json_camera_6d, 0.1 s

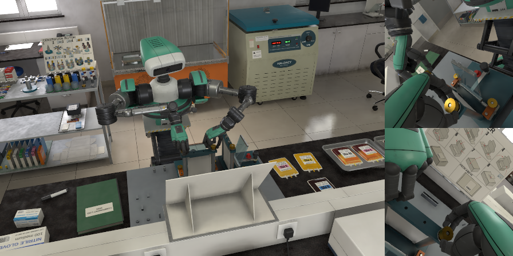R -42 111 1653, 5 84 53, 28 50 -82, 21, tips 14 29 124, 24 65 125, 6 65 124, -10 42 57, -22 41 52. L 106 91 1676, 3 85 53, 99 5 -14, 21, tips 16 -29 124, 23 -65 125, 6 -65 124, -10 -41 57, -22 -41 52. Base. Camera 1187, -4 -85 -52
{"right": {"position": [-0.042, 0.111, 1.653], "rotation": [0.958, -0.191, 0.212, 0.281, 0.501, -0.819], "gripper": 0.021, "thumb": [0.014, 0.029, 0.124], "index": [0.024, 0.065, 0.125], "middle": [0.006, 0.065, 0.124], "ring": [-0.010, 0.042, 0.057], "little": [-0.022, 0.041, 0.052]}, "left": {"position": [0.106, 0.091, 1.676], "rotation": [0.141, -0.524, 0.840, 0.990, 0.049, -0.136], "gripper": 0.021, "thumb": [0.016, -0.029, 0.124], "index": [0.023, -0.065, 0.125], "middle": [0.006, -0.065, 0.124], "ring": [-0.010, -0.041, 0.057], "little": [-0.022, -0.041, 0.052]}, "base": [0.000, 0.000, 0.000]}

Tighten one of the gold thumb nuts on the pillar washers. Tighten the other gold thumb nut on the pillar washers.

{"right": {"position": [-0.042, 0.112, 1.652], "rotation": [0.986, -0.120, 0.116, 0.162, 0.514, -0.842], "gripper": 0.008, "thumb": [0.015, 0.030, 0.124], "index": [0.024, 0.065, 0.125], "middle": [0.006, 0.065, 0.124], "ring": [-0.010, 0.042, 0.058], "little": [-0.022, 0.040, 0.053]}, "left": {"position": [0.106, 0.090, 1.676], "rotation": [0.259, -0.519, 0.815, 0.965, 0.108, -0.238], "gripper": 0.019, "thumb": [0.016, -0.029, 0.124], "index": [0.023, -0.065, 0.125], "middle": [0.006, -0.065, 0.124], "ring": [-0.010, -0.041, 0.058], "little": [-0.022, -0.040, 0.053]}, "base": [0.000, 0.000, 0.000]}
